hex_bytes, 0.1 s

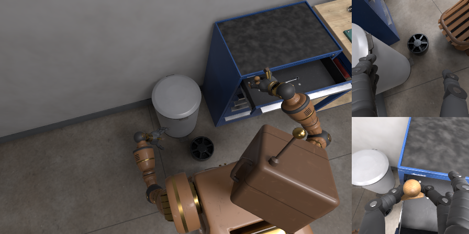R 420 953 585, -21 70 68, 89 -15 43, 18, tips 0 -17 144, 23 80 144, 0 18 147, -23 80 144. L -123 1335 356, 59 79 17, -16 32 -93, 126, tips 0 75 145, 23 -74 147, 0 -74 147, -23 -74 147. Camera 1975, -3 93 36, 100 3 0

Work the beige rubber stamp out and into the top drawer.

7918AE8747BB7D4884FB8800800800800800800800800800800800800800800800800800800000800800800800800800800800800800800800
